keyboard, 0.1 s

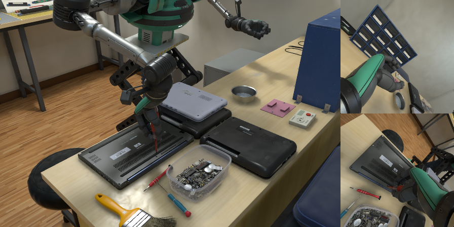R -53 490 702, 29 95 -11, -66 28 70, 10, tips 16 33 124, 24 58 126, 5 56 125, -10 44 56, -22 42 50. L 365 377 1313, -19 2 -98, -98 3 20, 42, tips 15 -18 124, 23 -75 126, 6 -75 125, -10 -40 66, -21 -39 60. Base. Camera 584, -1 51 86, 100 2 0

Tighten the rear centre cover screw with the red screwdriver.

R> a1 q11 x9
